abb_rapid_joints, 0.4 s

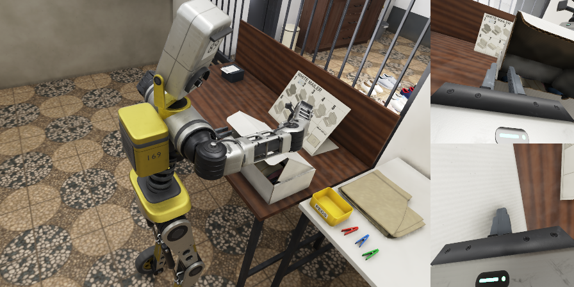R joints 87 4 -105 44 114 -67 -55, 582 1 959, 1 31 -95, 100 -2 0, 0. L joints 49 47 -119 119 -55 -96 121, 399 186 930, 100 2 -2, 2 -100 5, 25. Torso joints 480. Base. Camera -298 -746 1824, 43 63 -64, 86 -50 8
T_ROB_R: MoveAbsJ [87.5,4.0,-104.9,43.5,114.1,-66.7,-54.8], vmax, fine, tool0;
T_ROB_R: g_MoveTo 0.0;
T_ROB_L: MoveAbsJ [49.5,46.7,-118.7,118.8,-55.4,-96.3,121.0], vmax, fine, tool0;
T_ROB_L: g_MoveTo 24.9;
Set_torso [479.6];
Set_base [0.0,0.0,0.0];

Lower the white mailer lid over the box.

T_ROB_R: MoveAbsJ [87.4,4.0,-104.9,43.5,114.1,-66.7,-54.8], vmax, fine, tool0;
T_ROB_R: g_MoveTo 0.3;
T_ROB_L: MoveAbsJ [54.4,57.3,-121.8,124.0,-57.0,-85.7,123.2], vmax, fine, tool0;
T_ROB_L: g_MoveTo 29.9;
